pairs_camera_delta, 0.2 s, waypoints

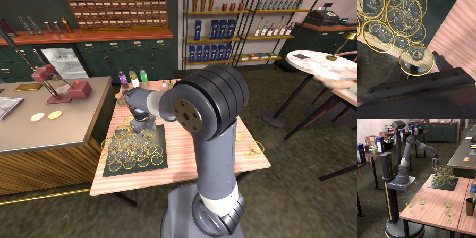R -158 71 627, 0 67 74, 60 -59 54, 82. Base. Head -7 48. Camera 777, 0 -67 -74

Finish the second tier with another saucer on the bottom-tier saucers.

position x=-22 y=+8 z=-2 rotation rx=+0.0 ry=-1.8 rz=-1.7 grip=-2 | base forward=+0 left=+0 turn_left=+0.0
